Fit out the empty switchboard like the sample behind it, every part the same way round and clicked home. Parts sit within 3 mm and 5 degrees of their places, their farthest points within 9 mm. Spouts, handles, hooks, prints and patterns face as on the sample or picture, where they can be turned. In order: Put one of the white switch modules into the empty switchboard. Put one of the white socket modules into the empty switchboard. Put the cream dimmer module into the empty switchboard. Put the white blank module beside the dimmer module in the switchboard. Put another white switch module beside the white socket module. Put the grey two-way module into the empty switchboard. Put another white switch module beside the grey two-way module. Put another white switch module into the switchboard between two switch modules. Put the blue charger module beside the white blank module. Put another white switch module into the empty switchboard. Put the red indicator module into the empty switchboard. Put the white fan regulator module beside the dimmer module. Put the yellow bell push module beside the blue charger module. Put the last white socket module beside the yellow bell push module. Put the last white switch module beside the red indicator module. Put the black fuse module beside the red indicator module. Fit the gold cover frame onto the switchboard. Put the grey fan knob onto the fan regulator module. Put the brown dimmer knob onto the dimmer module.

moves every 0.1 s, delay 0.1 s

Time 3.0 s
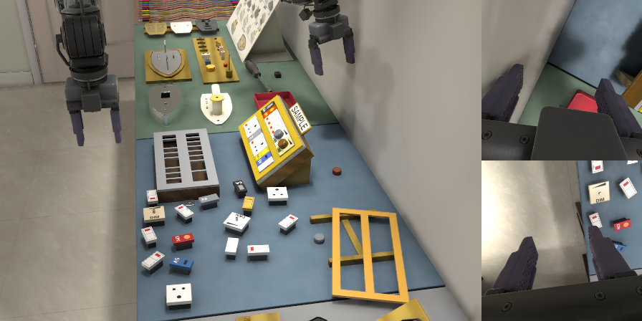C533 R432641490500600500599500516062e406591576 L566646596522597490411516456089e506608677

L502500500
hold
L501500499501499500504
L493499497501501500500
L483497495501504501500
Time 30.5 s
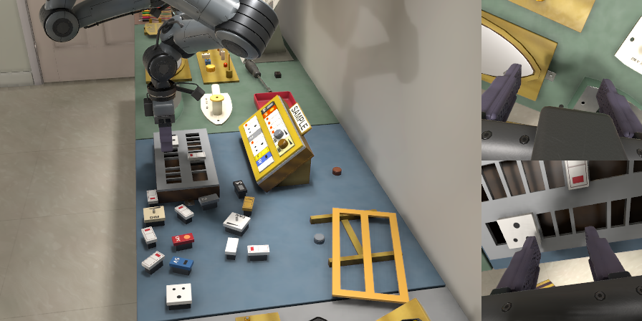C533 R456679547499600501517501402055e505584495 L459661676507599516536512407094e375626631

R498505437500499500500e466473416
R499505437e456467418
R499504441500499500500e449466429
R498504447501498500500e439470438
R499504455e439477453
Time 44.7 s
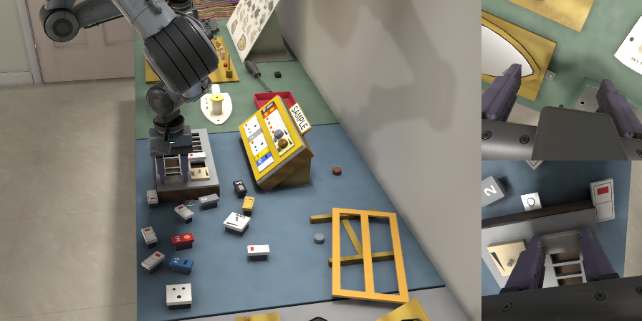C533 R463686521500600500401500483043e480580454 L459661676507599516536512407094e375626631

hold
R500502500500500500500
hold
hold
hold
hold
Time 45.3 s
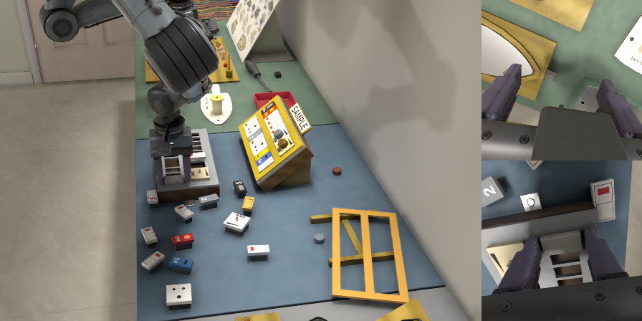C533 R463686521500600500401500483053e480581454 L459661676507599516536512407094e375626631

R500493499
R501487497500503500509
R504488489500512500500
R507492480500522500500
R509497474500532500500
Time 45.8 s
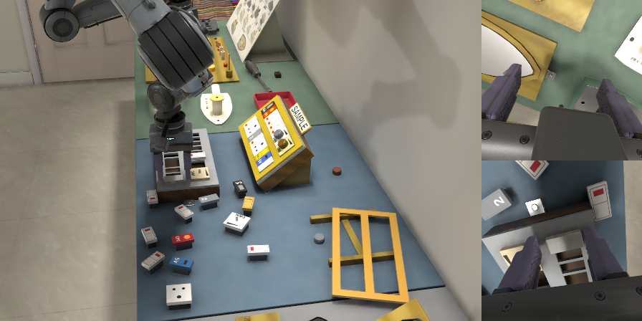C533 R464682518500600500400500496053e478577451 L459661676507599516536512407094e375626631

R510500472500538500500
R510502473500539500500
R510503475500537500500
R509504477500530500500
R508504481500523500500
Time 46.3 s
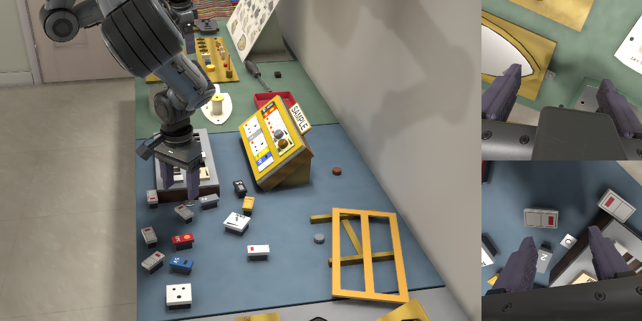C533 R470682503500600500421500561062e468568441 L459661676507599516536512407094e375626631

R505504486500515500500
R503504492500508500500
R502502496500504500500
hold
R500500500
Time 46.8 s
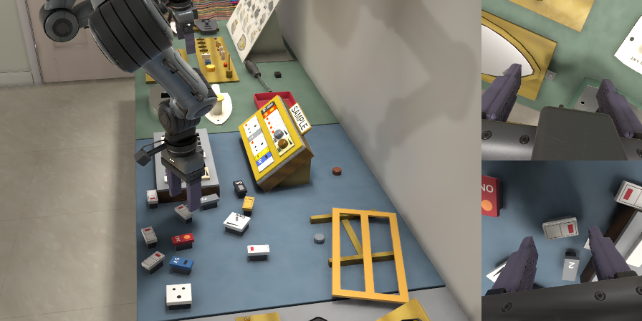C533 R472684497500600500436500577062e465565439 L459661676507599516536512407094e375626631

hold
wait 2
R500506500
R500512500
R499515500
R499515501e507507505
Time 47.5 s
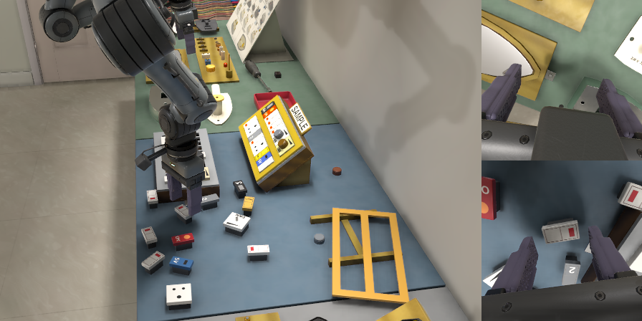C533 R472687497500600500436500576062e465566439 L459661676507599516536512407094e375626631

R500510500
R501505500
hold
hold
R500500500500500500469
hold
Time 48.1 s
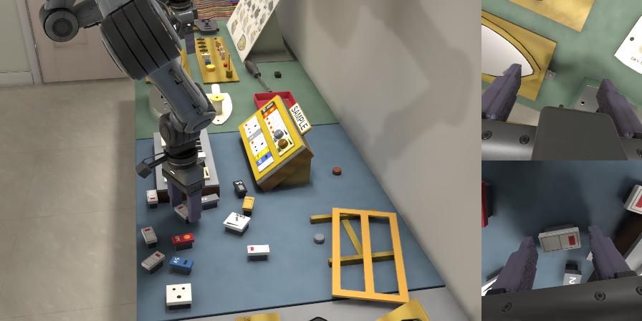C533 R472691497500600500435500576062e467569441 L459661676507599516536512407094e375625631

hold
hold
hold
hold
hold
hold
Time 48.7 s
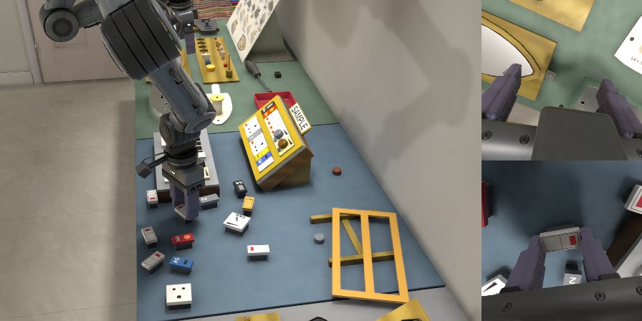C533 R472691497500600500435500576043e467569441 L459661676507599516536512407094e375625631

R500494500
R500486501
R501476505500498500500
R501468513500495500500
R501470529500487500500
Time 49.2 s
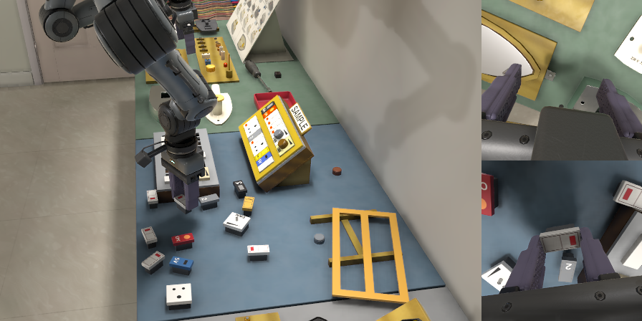C533 R472683499500600500434500575043e466566439 L459661676507599516536512407094e375625631

R501476545500479500500
R502486553500472500500
R502495554500469500500e546531546
R501499553500468501500
R502499552499468500500
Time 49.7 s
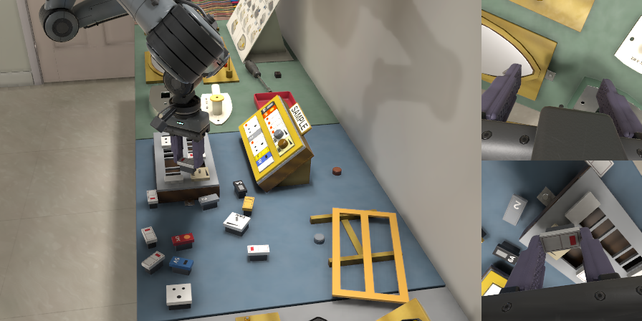C533 R473674525500600501407500536043e482575453 L459661676507599516536512407094e375626631

R502500551500470500500e536520559
R501502549500474500500e535508559
R501504540500480500500e527502552
R501507531500486500500e520498541
R500510517500493500500e510499524
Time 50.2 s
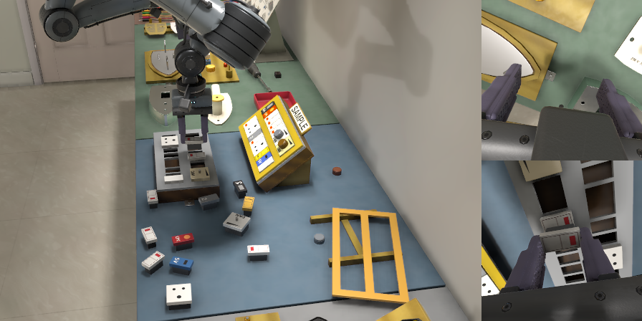C533 R474675550500600500401500487043e501583484 L459661676507599516536513407094e375625631

R500509506e502501508
R499505501
hold
hold
hold
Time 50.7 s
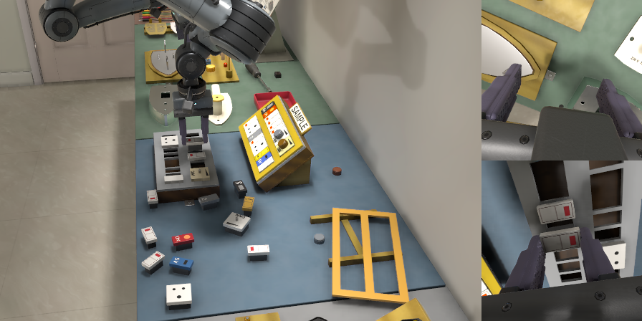C533 R473678554500600500401500484043e504584491 L459661676507599516536512407094e375625631

R500503500
R500506500
R500508500
R500508500
R501509500
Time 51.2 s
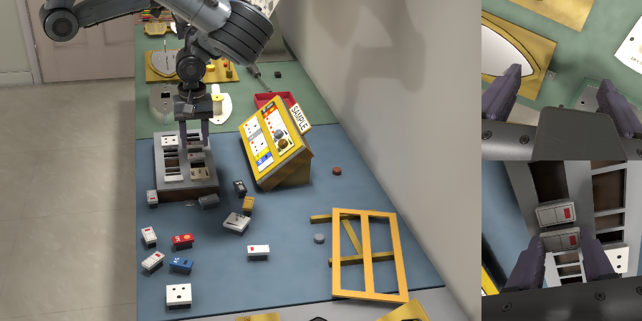C533 R473681554500600500401500484043e503585491 L459661676507599516536512407094e375625631

R501511500
R499511500
R499511500
R498510500
R498509499
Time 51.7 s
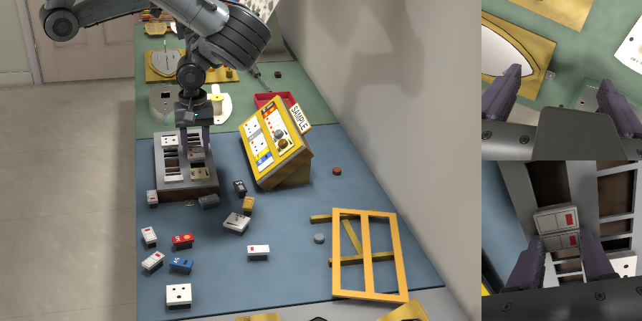C533 R474686553500600500401500484043e502587491 L459661676507599516536512407094e375625631

R498508499
hold
hold
R499505500
R499502500500499500510
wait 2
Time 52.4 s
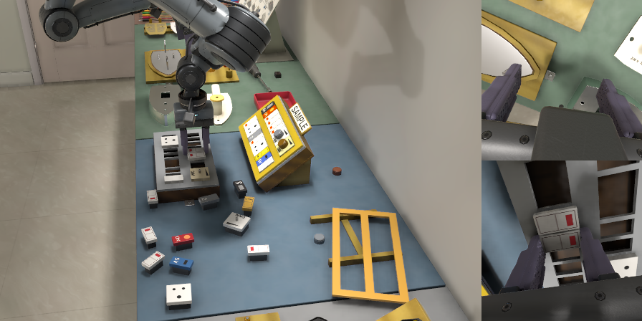C533 R474686553500600500401500483043e502587491 L459661676507599516536512407094e375625631

hold
hold
hold
hold
hold
R500496500
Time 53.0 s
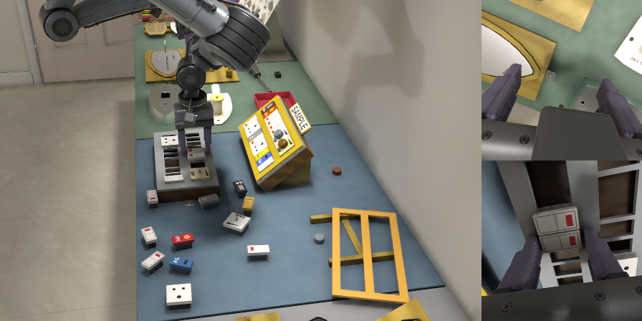C533 R474686553500600500401500483053e502587490 L459661676507599516536512407094e375625631

R500491498500500500510
R503488488500499500500
R507488475500498500500
R509492461500495500500
R511496452500493500500e485477449
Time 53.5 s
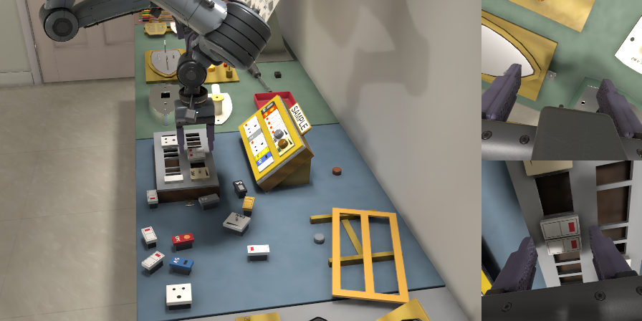C533 R475681548500600500402500482063e501583484 L459661676507599516536512407094e375625631

R513499447500492500500e479474447
R513501447500491500500e473475449
R511502451500492500500e471477455
R510503456500493500500e472480463
R509504464500495500500e477485474
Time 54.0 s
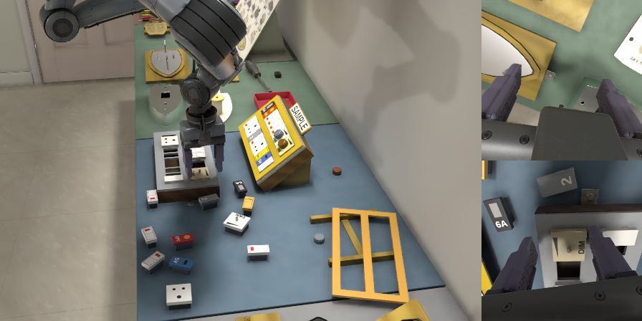C533 R482681520500600500406500467063e489570457 L459661676507599516536512407094e375626631

R507505473500497500500
R504506484500498500500
R502506493
R501504498
hold
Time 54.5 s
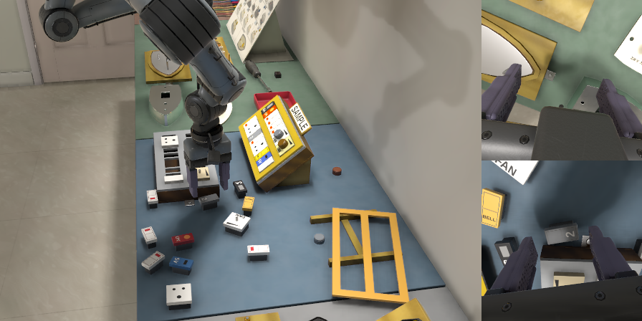C533 R485684507500600500408500461063e481566448 L459661676507599516536512407094e375625631

hold
hold
R499506500
R499512500
R499514500
R500513500
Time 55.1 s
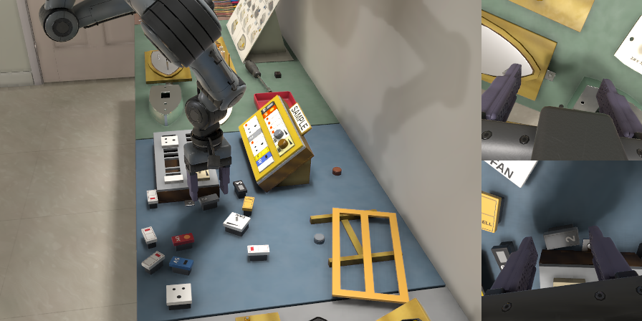C533 R485687507500600500408500462063e481567449 L459661676507599516536512407094e375625631

R500510500
R501505500
R500502500
hold
hold
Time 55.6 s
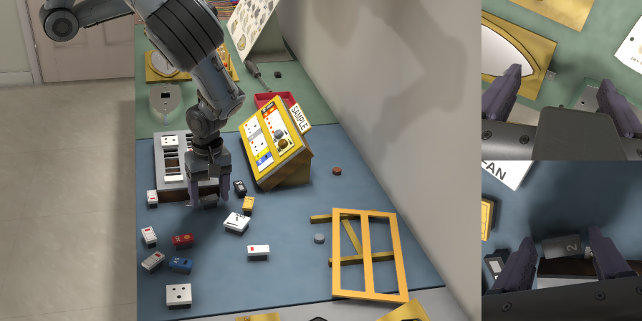C533 R485691507500600500408500462063e482570451 L459661676507599516536512407094e375625631

R500500500500500500468
hold
hold
hold
hold
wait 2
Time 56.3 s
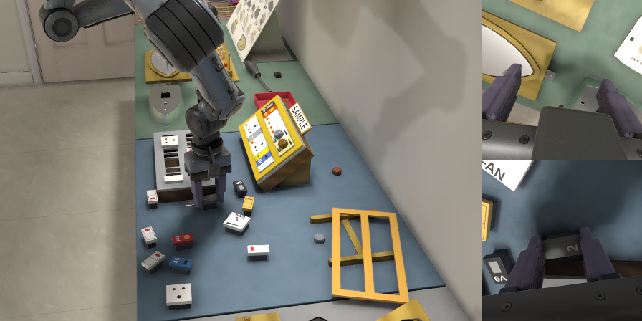C533 R485691507500600500408500462043e482570451 L459661676507599516536512407094e375625631

hold
R500494500
R500488501
R499478502
R497469506
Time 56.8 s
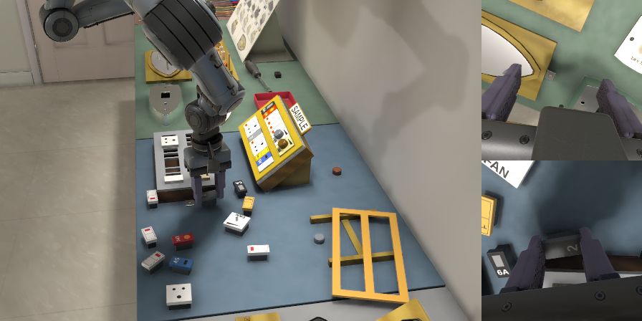C533 R485687507500600500408500462043e482569450 L459661676507599516536512407094e375625631

R490466518500502500500e506491502
R482470531500504500500e518499514
R476483542500505500500
R473497548500507501500
R471504551500508501500
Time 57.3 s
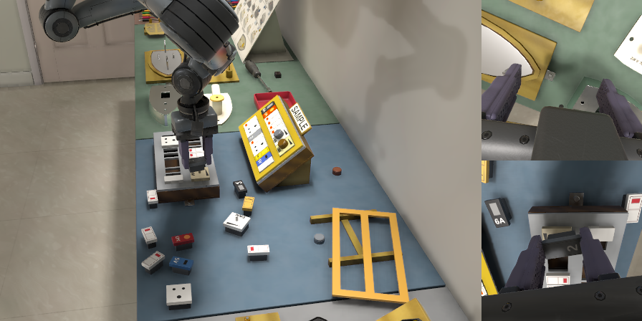C533 R476673522500600500405500468043e487567454 L459661676507599516536512407094e375625631

R472506550500508500500
R474506546500508500500e523530563
R476506541500507500500
R480505534500505500500
R485505526500503500500e507512541
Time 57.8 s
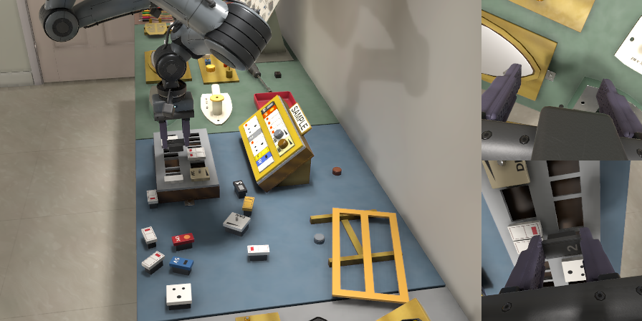C533 R462676546500600500402500480043e502585486 L459661676507599516536513407094e375625631

R491505516e507502530
R495503509500501500500e505499518
R498502503e502499508
hold
hold
